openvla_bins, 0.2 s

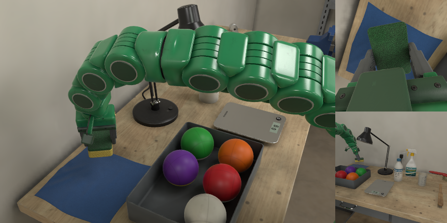R -188 77 909, -6 62 78, 99 -7 14, 64. Camera 703, -1 -82 -58

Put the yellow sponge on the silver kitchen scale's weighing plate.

153 123 119 130 127 129 117
